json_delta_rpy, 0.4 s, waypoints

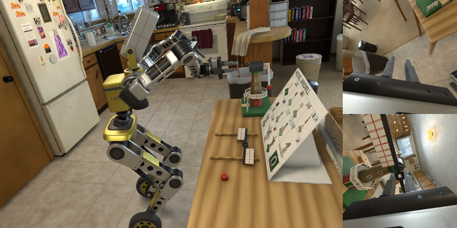R 574 -16 248, 98 -22 3, -5 -10 99, 23. L 431 300 235, 65 0 -76, -63 -56 -53, 28. Base. Camera 291 -1251 624, -7 90 -43, 99 0 -16

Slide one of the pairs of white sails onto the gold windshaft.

{"right": {"position": {"x": 14.0, "y": -2.0, "z": 0.0}, "rotation": {"roll": 0.5, "pitch": 1.0, "yaw": 0.2}, "grip": 0.11}, "left": {"position": {"x": -0.1, "y": -0.1, "z": 0.1}, "rotation": {"roll": -0.1, "pitch": 0.0, "yaw": 0.0}}, "base": {"forward": 0.1, "left": -0.1, "turn_left": 0.0}}
